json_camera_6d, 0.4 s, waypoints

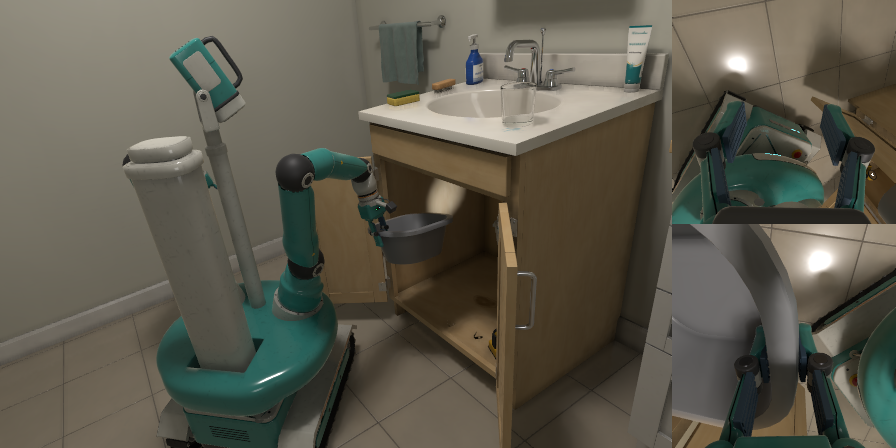R 145 49 1382, 32 89 33, -74 45 -49, 19. L -473 -82 1781, 43 74 52, 84 -53 7, 65. Camera 1185, -14 -89 -43
{"right": {"position": [0.145, 0.049, 1.382], "rotation": [0.587, 0.089, -0.805, -0.745, 0.450, -0.493], "gripper": 0.019}, "left": {"position": [-0.473, -0.082, 1.781], "rotation": [-0.332, -0.405, 0.852, 0.842, -0.535, 0.074], "gripper": 0.065}}

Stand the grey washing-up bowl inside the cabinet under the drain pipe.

{"right": {"position": [0.242, 0.134, 1.456], "rotation": [0.488, 0.233, -0.841, -0.825, 0.436, -0.358], "gripper": 0.000}, "left": {"position": [-0.473, -0.082, 1.781], "rotation": [-0.332, -0.404, 0.852, 0.842, -0.534, 0.074], "gripper": 0.065}}
